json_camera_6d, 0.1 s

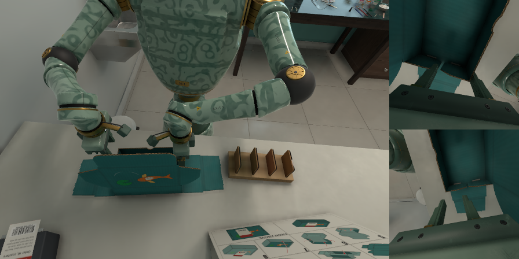R -266 54 612, -5 49 87, 6 87 -49, 40. L -50 96 688, -5 63 78, -13 -78 62, 75. Base. Camera 682, 5 -58 -82
{"right": {"position": [-0.266, 0.054, 0.612], "rotation": [0.997, -0.030, 0.076, 0.064, 0.869, -0.491], "gripper": 0.040}, "left": {"position": [-0.050, 0.096, 0.688], "rotation": [-0.990, 0.071, -0.119, -0.130, -0.776, 0.618], "gripper": 0.075}, "base": [0.000, 0.000, 0.000]}

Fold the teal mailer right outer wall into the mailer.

{"right": {"position": [-0.279, 0.044, 0.552], "rotation": [0.998, -0.042, 0.048, 0.063, 0.798, -0.599], "gripper": 0.046}, "left": {"position": [-0.050, 0.100, 0.693], "rotation": [-0.990, 0.072, -0.118, -0.130, -0.784, 0.607], "gripper": 0.074}, "base": [0.000, 0.000, 0.000]}
